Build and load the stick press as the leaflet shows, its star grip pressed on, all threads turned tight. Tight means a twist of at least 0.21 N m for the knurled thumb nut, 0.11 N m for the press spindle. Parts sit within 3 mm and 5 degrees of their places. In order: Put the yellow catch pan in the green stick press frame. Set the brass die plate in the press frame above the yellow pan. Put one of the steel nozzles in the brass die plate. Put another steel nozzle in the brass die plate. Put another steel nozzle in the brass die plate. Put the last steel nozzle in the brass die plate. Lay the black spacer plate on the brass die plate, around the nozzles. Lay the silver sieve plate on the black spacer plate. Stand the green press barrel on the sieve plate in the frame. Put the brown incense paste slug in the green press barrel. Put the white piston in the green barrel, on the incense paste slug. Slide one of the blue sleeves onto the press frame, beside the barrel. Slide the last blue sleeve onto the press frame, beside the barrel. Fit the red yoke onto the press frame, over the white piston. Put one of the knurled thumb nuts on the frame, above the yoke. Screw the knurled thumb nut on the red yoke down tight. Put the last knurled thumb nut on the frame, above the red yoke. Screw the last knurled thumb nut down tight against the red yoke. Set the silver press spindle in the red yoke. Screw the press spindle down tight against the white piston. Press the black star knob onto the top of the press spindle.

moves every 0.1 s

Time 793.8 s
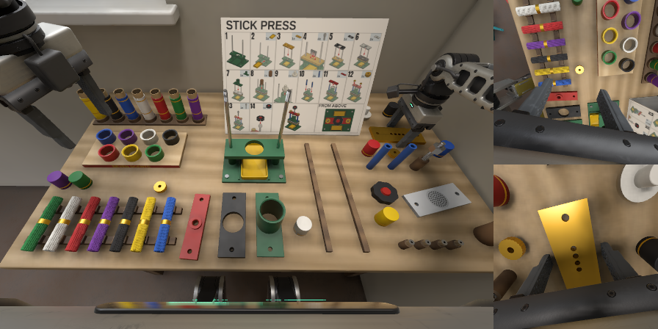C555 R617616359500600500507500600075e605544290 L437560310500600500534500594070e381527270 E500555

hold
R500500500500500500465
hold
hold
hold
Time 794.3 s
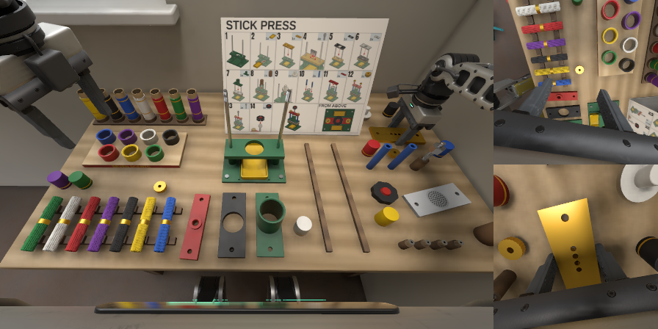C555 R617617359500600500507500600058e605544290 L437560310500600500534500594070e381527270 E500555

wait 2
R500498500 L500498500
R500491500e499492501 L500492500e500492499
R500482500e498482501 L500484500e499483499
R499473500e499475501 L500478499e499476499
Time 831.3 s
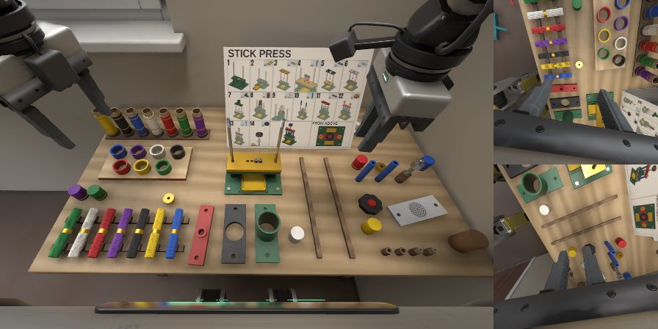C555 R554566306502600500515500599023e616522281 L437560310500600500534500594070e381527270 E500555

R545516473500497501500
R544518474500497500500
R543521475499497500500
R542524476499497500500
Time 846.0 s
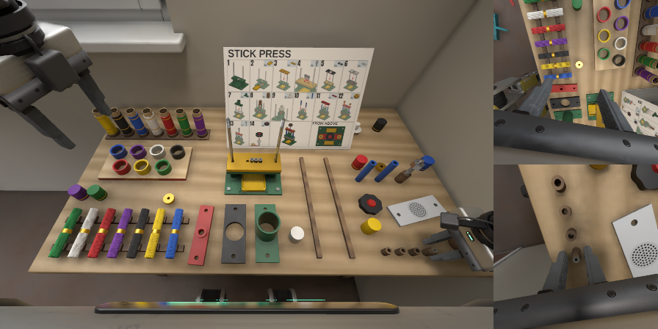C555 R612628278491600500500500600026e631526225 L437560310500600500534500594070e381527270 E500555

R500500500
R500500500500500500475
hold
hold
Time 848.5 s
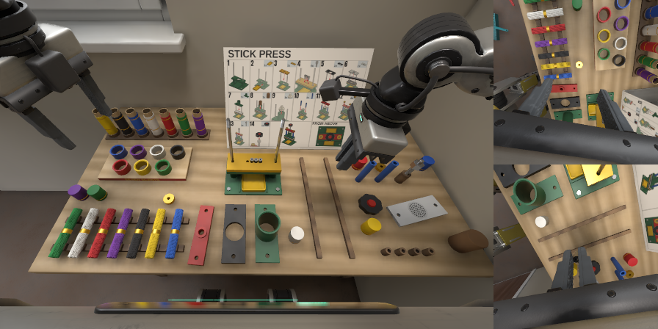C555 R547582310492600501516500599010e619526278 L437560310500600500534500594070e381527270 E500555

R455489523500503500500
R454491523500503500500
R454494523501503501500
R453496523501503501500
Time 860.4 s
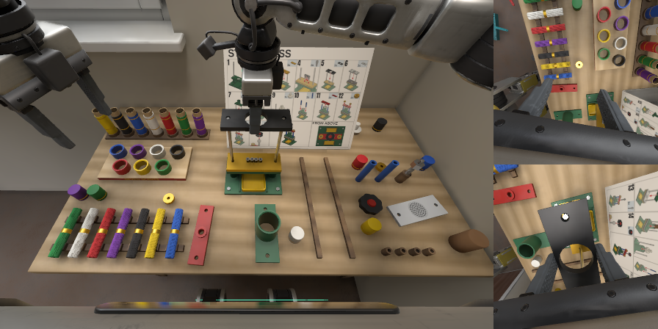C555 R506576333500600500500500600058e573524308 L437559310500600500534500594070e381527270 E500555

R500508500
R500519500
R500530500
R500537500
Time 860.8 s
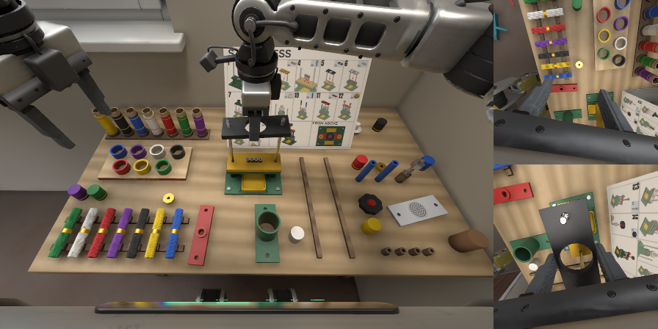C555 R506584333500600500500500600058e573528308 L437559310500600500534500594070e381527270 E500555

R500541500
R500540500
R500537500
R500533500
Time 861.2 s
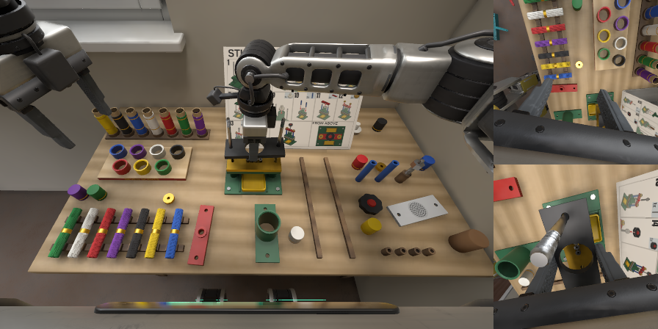C555 R506602333500600500500500600058e573538308 L437559310500600500534500594070e381527270 E500555

R500525500
R500518500
R500513500
R500511500
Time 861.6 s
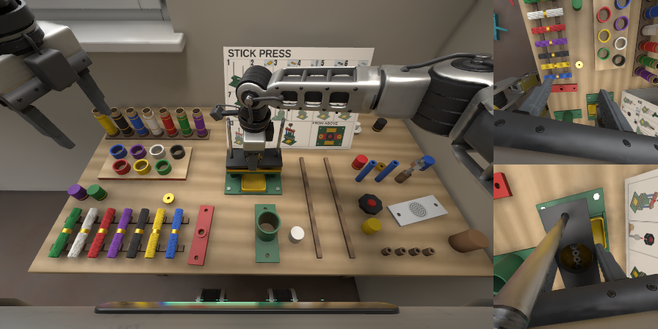C555 R506612333500600500500500600058e571542307 L437559310500600500534500594070e381527270 E500555

R500506500
hold
hold
R500500500500500500500
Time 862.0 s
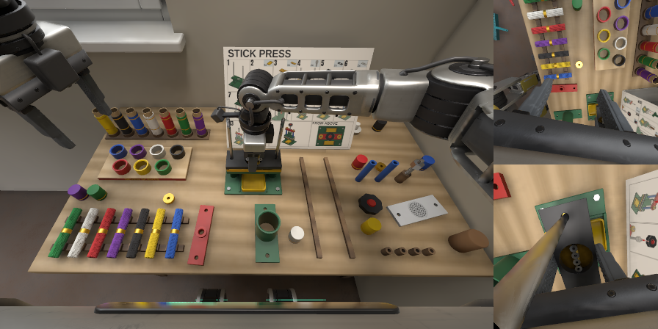C555 R505613333498600500500500600058e572543307 L437559310500600500534500594070e381527270 E500555

hold
hold
R500499500
R500500500500500499514
hold
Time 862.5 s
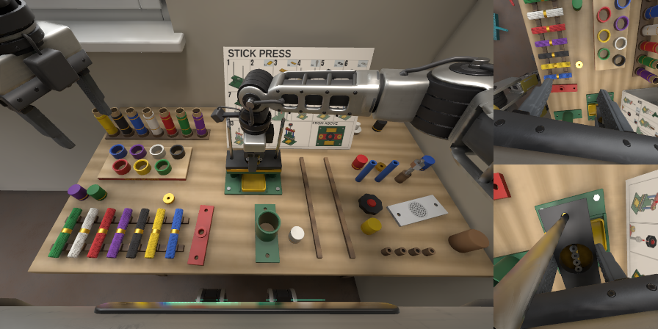C555 R505613333498600500500500600070e572543307 L436559310500600500534500594070e381527270 E500555

R500500500500500500500
hold
R500499500
R501493500500500499500
R501483499
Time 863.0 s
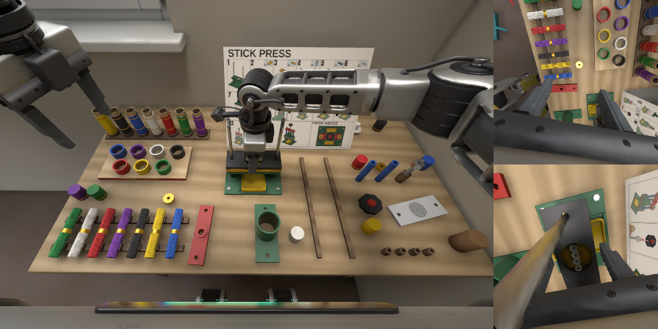C555 R505612333499600500500500600072e572542307 L437559310500600500534500594070e381527270 E500555

R501469500500500499500
R500456500
R502450499
R506450498500499500500
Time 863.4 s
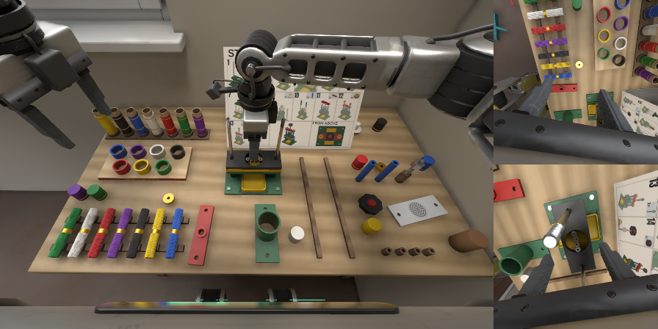C555 R506594333500600500500500600072e574534308 L437559310500600500534500594070e381527270 E500555

R516454496500498500500
R527459494500498500500
R537466491500498500500
R543473489499498500500
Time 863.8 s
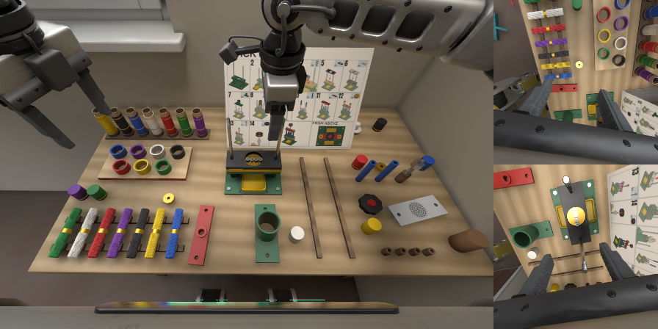C555 R517575330499600501497499600072e585525304 L437559310500600500534500594070e381527270 E500555

R546480488499498500500
R549486488500498499500
R550490488500497499500
R551493488
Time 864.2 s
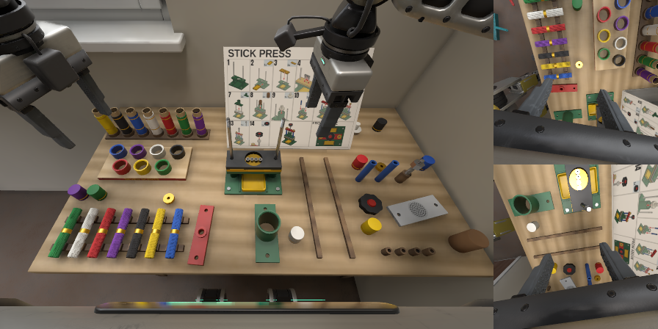C555 R539568325500600501494499600072e604523294 L437559310500600500534500594070e381527270 E500555

R551497487499498500500
R551501487499497500500
R551504487500497499500e531503460
R551507488500497499500e528503458
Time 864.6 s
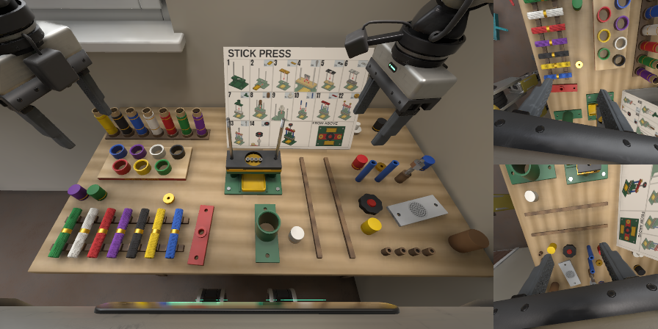C555 R561568319500600500490499599072e619524277 L436559310500600500534500594070e381527270 E500555

R550510488500497500500e524503456
R549514488499498500500
R548517488499498499500
R547520488500497499500
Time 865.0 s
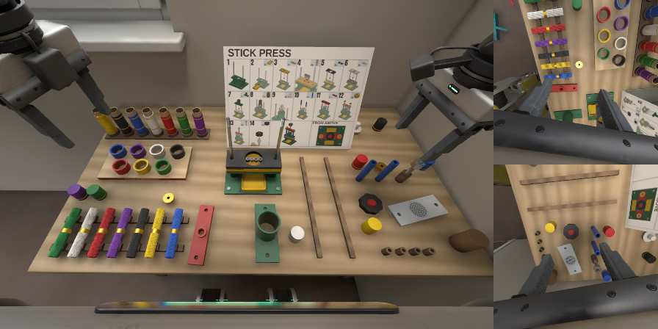C555 R583574314500600500486500599072e629526258 L437559310500600500534500594070e381527270 E500555

R545524489500497500500
R543527490500498500503
R540532490500498500500
R537536491500497499500
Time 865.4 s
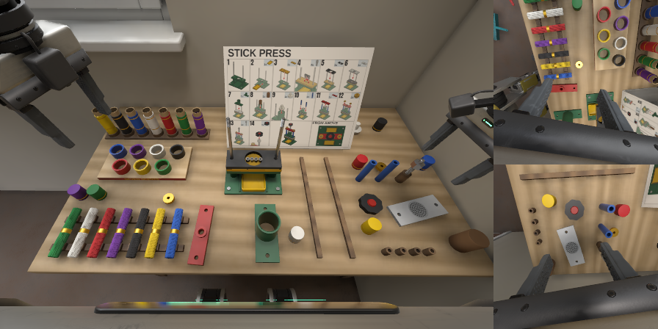C555 R603586309499600500482500598075e632528243 L437559310500600500534500594070e381527270 E500555

R533540492500497499500
R528543493500498500500
R523546494500498500500
R518548496
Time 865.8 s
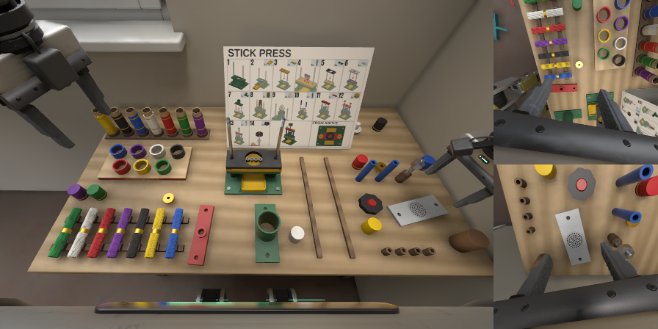C555 R616605306499600500478500598075e632529239 L437559310500600500534500594070e381527270 E500555

R512546497501498500500
R507541498
R503532499500499499500
R501522500
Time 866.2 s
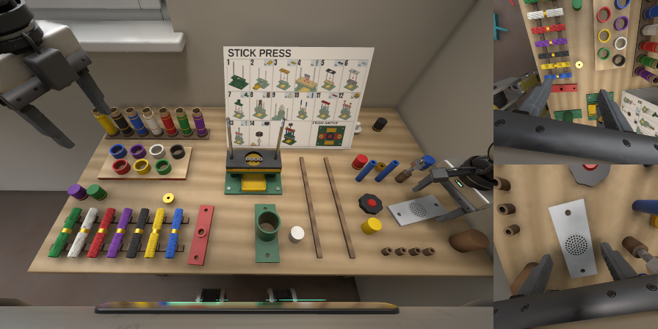C555 R619623305500600500476500597075e631532244 L436559310500600500534500594070e381527270 E500555

R500512500500500500500
hold
hold
R500506500
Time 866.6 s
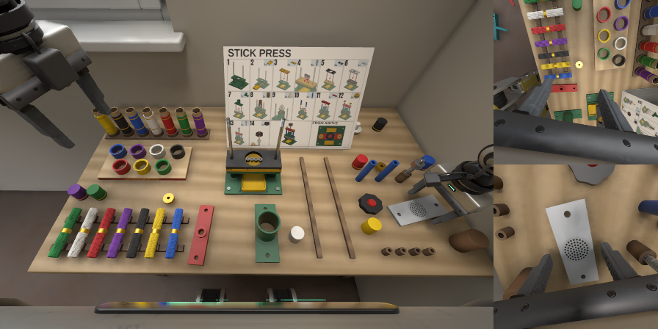C555 R619627305500600500476500597075e631532245 L437559310500600500534500594070e381527270 E500555

R500513500
R500516500
R500513501
R500507500
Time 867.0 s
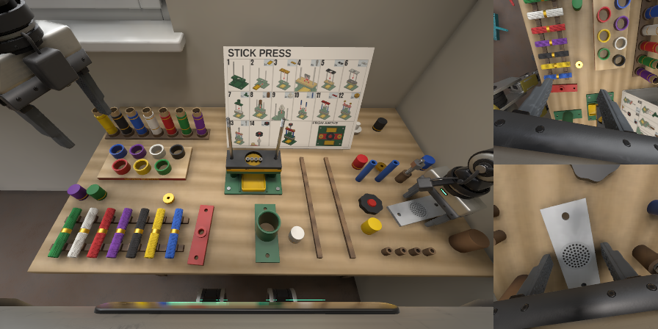C555 R619632305500600500476500597075e631534248 L437559310500600500534500594070e381527270 E500555

R499503500
hold
hold
R501500500500500500465
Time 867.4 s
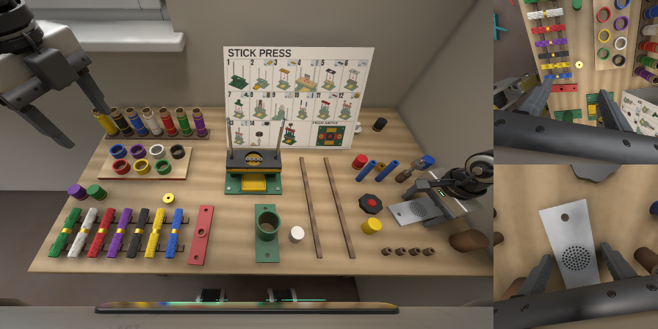C555 R619633305500600500476500597075e630535249 L437559310500600500534500594070e381527270 E500555

hold
hold
hold
hold
hold
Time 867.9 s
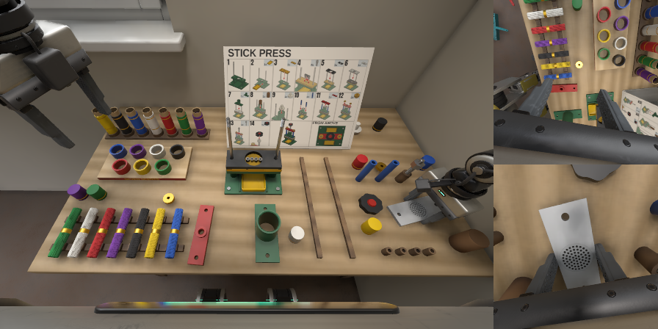C555 R619633305500600500476500597058e630535249 L437559310500600500534500594070e381527270 E500555

R499489500
R497477501
R489465503500501500500
R480457505500502500500
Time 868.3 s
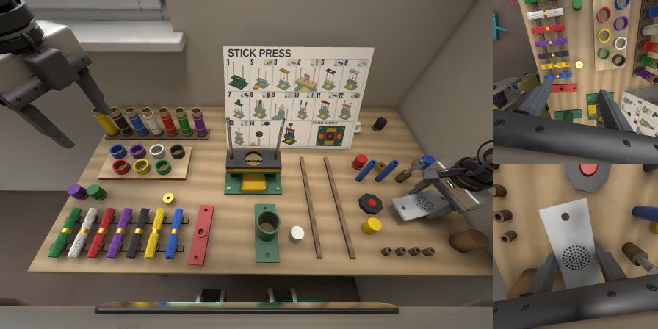C555 R616622306500600500477500597058e631532245 L436559310500600500534500594070e381527270 E500555

R472456507500503500500
R467459508500503500500
R463463509500502500500
R460465510500502500500e499497517
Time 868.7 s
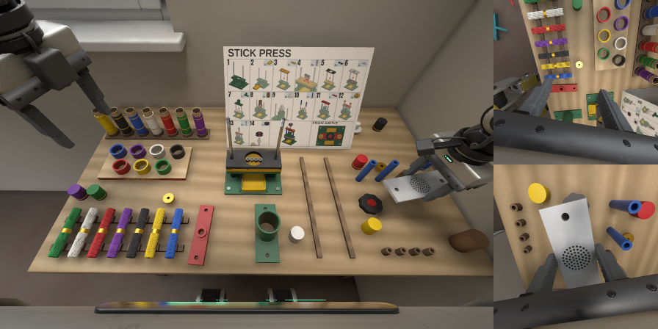C555 R601604309500600500481500598058e631530245 L437559310500600500534500594070e381527270 E500555

R458467511500503501500e497496523
R458469511500503501500
R457471510499503500500
R456471511500503500500
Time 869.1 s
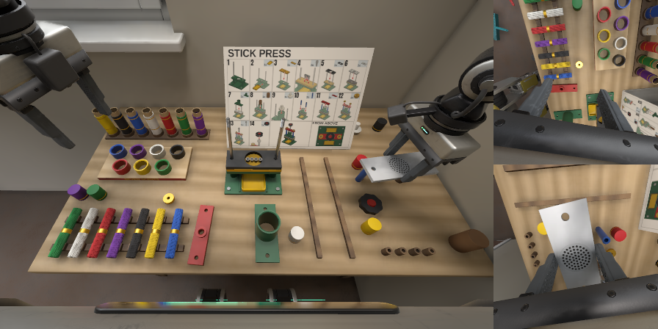C555 R582590314500600500485500599058e629529257 L436559310500600500534500594070e381527270 E500555

R455472512500503500500
R454474511500503500500
R453476511500503500500
R453476512500503501500e475490539
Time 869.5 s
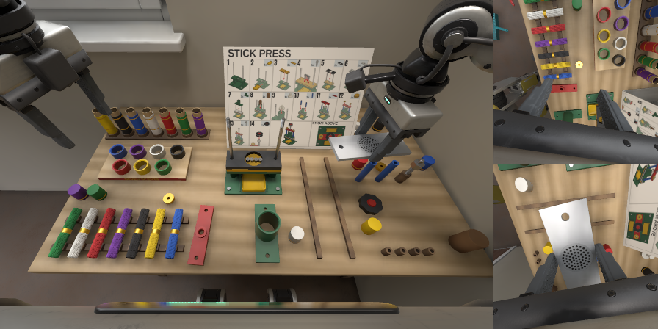C555 R561579319500600500490500600058e621528274 L437559310500600500534500594070e381527270 E500555

R453477512500503501500e472488538
R452479512e468489537
R452480512500502500500e465489535
R451481513501503500500
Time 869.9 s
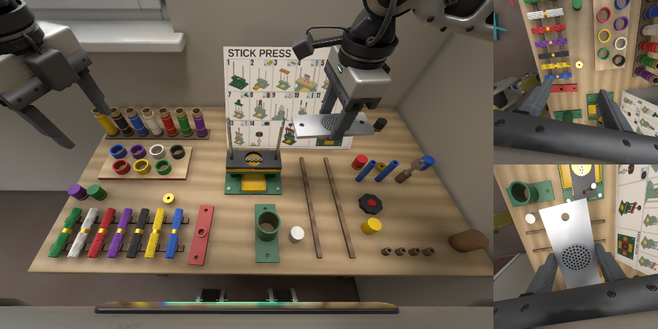C555 R540570324500600500494500600058e607522291 L437559310500600500534500594070e381527270 E500555

R450484512501503500500
R450486512500503500500
R450490513500503501500
R451495512
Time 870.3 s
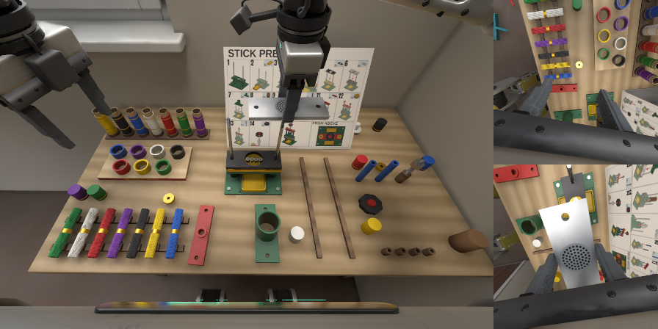C555 R518565330500600500498500600058e587519303 L437559310500600500534500594070e381527270 E500555

R459504510501501500500
R469512508501501500500
R482516505500501501500
R493516502500501501500
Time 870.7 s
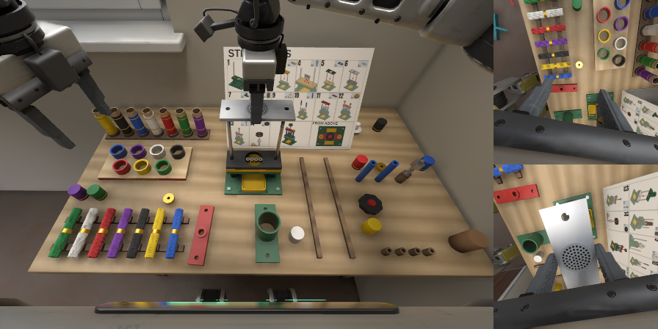C555 R506570332500600500500500600058e574520308 L437559310500600500534500594070e381527270 E500555

R499510501
R500503500
hold
hold
hold
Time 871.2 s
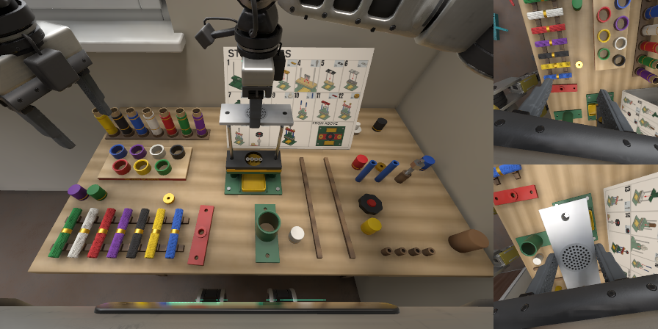C555 R506572333500600500500500600058e573522308 L437559310500600500534500594070e381527270 E500555

R500501500500500499500
R500503500
R500504500
R500504500
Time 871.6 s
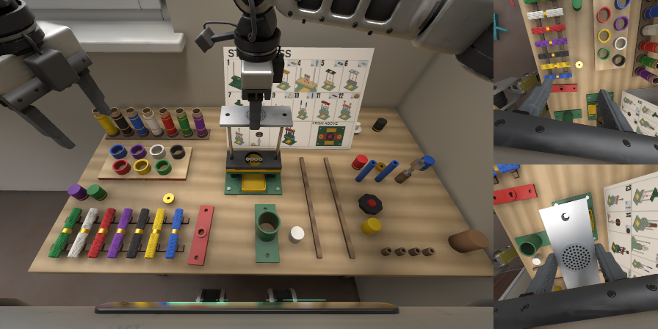C555 R506573333500600500500500600058e573522308 L437559310500600500534500594070e381527270 E500555

R500505500
R500505500
R500504500
R500503500
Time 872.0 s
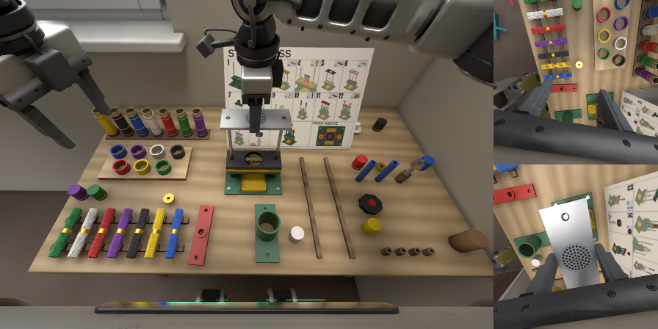C555 R506576333500600500500500600058e573523308 L437559310500600500534500594070e381527270 E500555

R500502500
hold
hold
hold
R500508500
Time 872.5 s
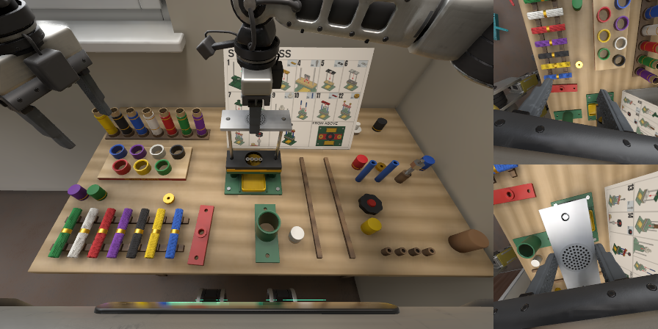C555 R506576333500600500500500600058e573524308 L437559310500600500534500594070e381527270 E500555

R500519500
R500530500
R500536500
R500540499
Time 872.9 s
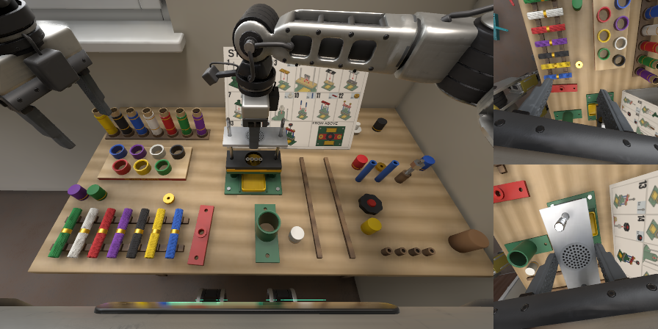C555 R506591333500600500500500600058e573530308 L437559310500600500534500594070e381527270 E500555

R500540500
R500537500
R500533500
R500525500
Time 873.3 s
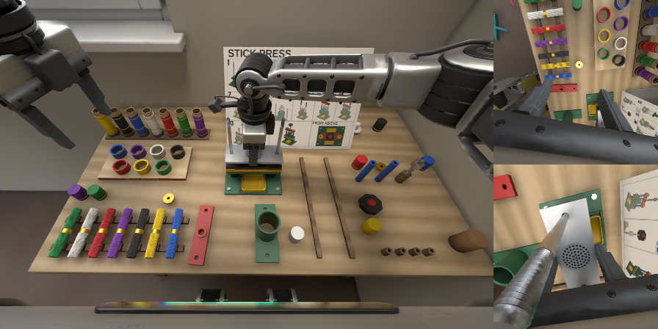C555 R506607333500600500500500600058e572538308 L437559310500600500534500594070e381527270 E500555

R500517500
R500508500
hold
R500502500
hold
R500500500
hold
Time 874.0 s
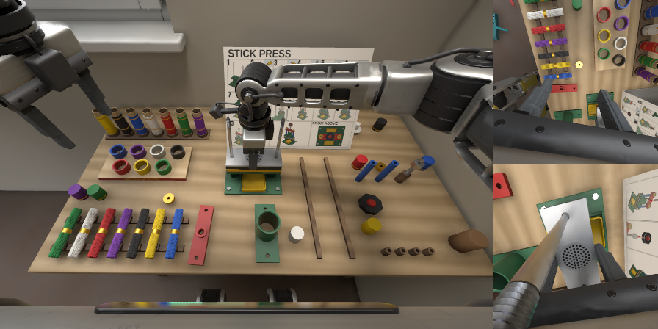C555 R506609333500600500500500600058e571541307 L437560310500600500534500594070e381527270 E500555

hold
hold
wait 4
R500500500500500500514
hold
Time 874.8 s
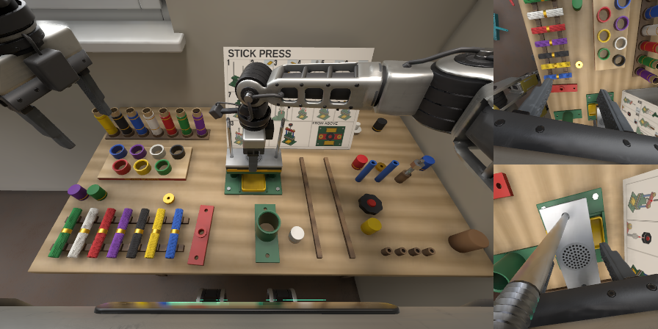C555 R506609333500600500500500600072e571541307 L437559310500600500534500594070e381527270 E500555

hold
R500494500
R500484500
R500472500
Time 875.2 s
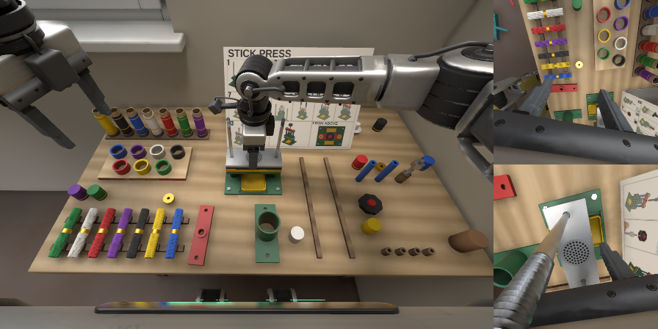C555 R506605333500600500500500600072e572539307 L437559310500600500534500594070e381527270 E500555

R500461500
R501461497
R502470491
R504484479
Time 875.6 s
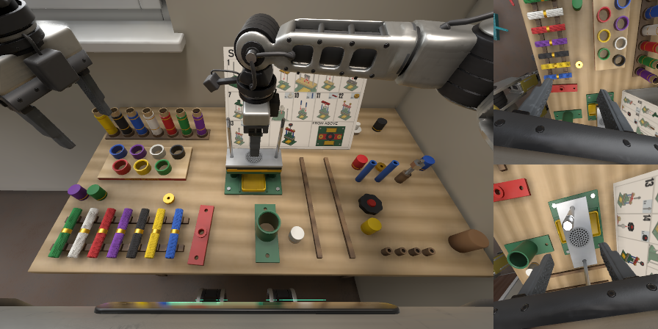C555 R506590330500600500500500600072e574531308 L437559310500600500534500594070e381527270 E500555

R507496466
R509506456
R510513451
R510517450
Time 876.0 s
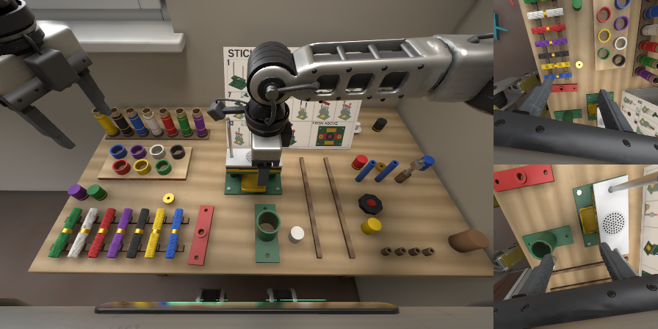C555 R510593310500600501500499600072e581532306 L437559310500600500534500594070e381527270 E500555

R510519450
R509522455
R508526463
R505526475
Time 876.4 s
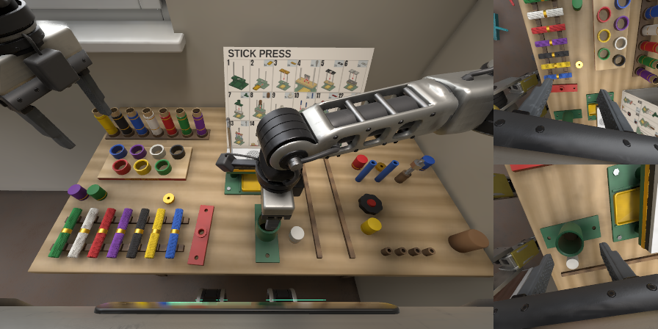C555 R514604292500600500500500600072e584539304 L437559310500600500534500594070e381527270 E500555

R502522488
R500514497
R500505500
R500500500500500501500
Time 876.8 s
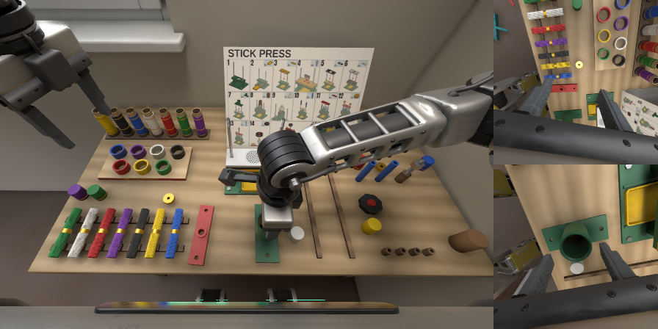C555 R514608290500600500500500600072e584543303 L437559310500600500534500594070e381527270 E500555

R500500500
hold
R500507500
R501517500
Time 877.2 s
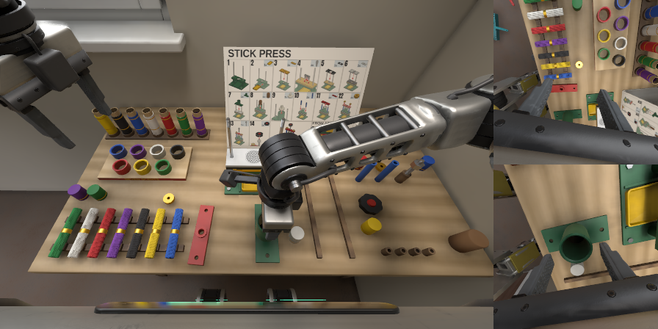C555 R514611290500600500500500600072e585544303 L437559310500600500534500594070e381527270 E500555

R501521500
R500520500
R500515500
hold
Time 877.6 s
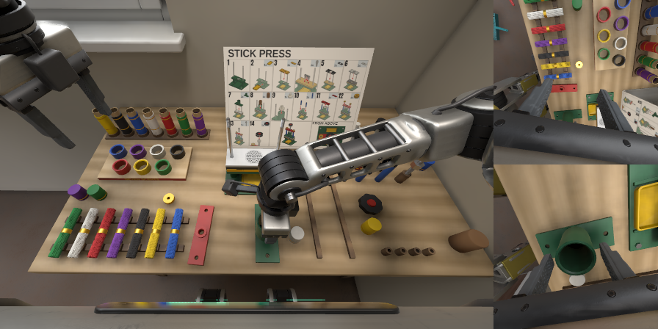C555 R515618290500600500500500600072e584548302 L437559310500600500534500594070e381527270 E500555

R500501500
R500500501500500500466
hold
R500500500
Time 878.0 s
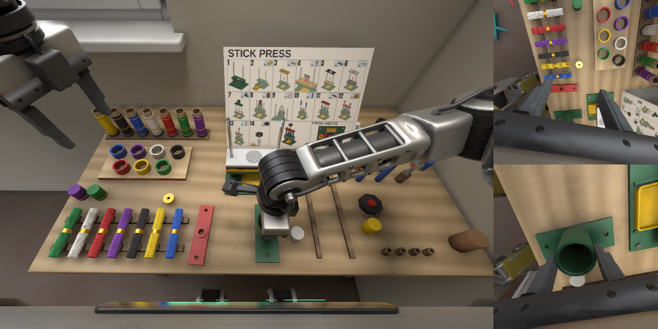C555 R515618290500600500500500600056e584548301 L437559310500600500534500594070e381527270 E500555

hold
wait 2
R500489500500497500500e499490503
R500477501500494500500
R498461504500488500500
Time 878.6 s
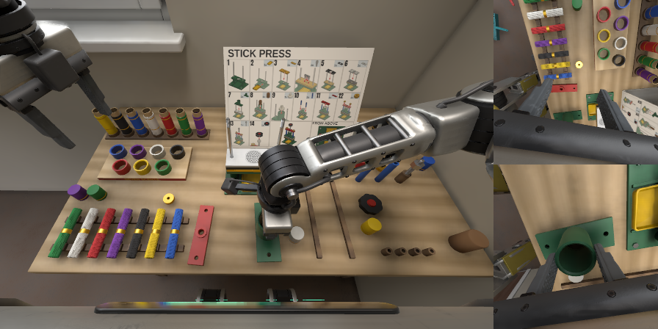C555 R515614290500600500496500600056e584545302 L437559310500600500534500594070e381527270 E500555

R498448507500481500500
R497444512501476500500
R497446515501474500500
R496448518500472500500
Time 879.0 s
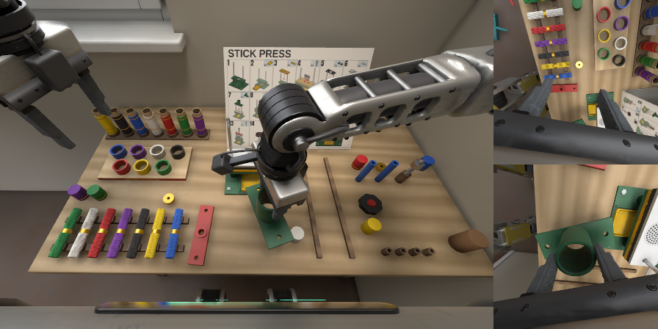C555 R514592295501600500462501593056e585531305 L437560310500600500534500594070e381527270 E500555

R496450521500472501500
R495452523501472501500
R495454525501471500500
R495456527501471500500
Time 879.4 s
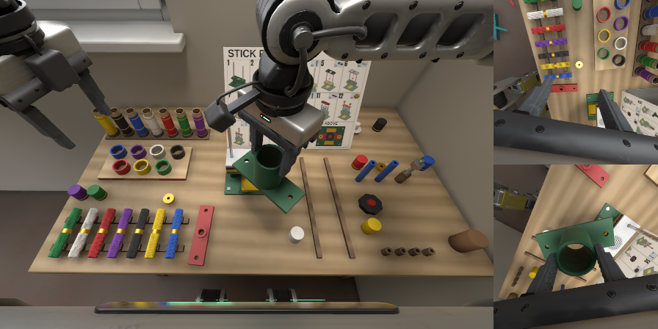C555 R512571305500600499426501568056e584520305 L436560310500600500534500594070e381527270 E500555

R494457530501472501500
R494458533500472501500
R493461536500472500500
R493470536501476500500e485484501
